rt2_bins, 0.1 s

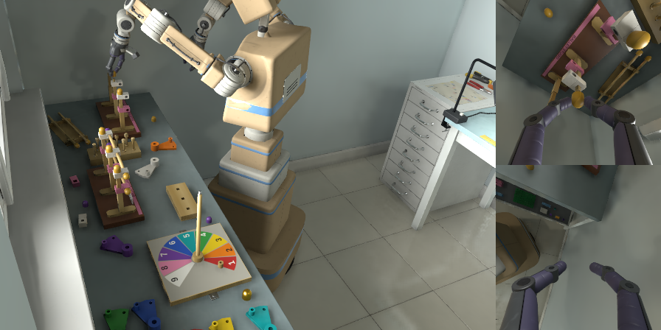R 420 -100 181, 37 -1 -93, 85 -40 34, 35, tips 0 -27 146, 0 25 146. L 567 242 234, 31 3 -95, -8 100 0, 16, tips 0 16 146, 0 -17 146. Base. Camera -584 1604 1051, 29 -76 -58, -90 -42 9

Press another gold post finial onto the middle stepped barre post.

0 128 128 128 128 128 128 184 128 128 128 128 128 128 128 128 128 128 128 128 253 128 128 128 128 128 128 128 128 128
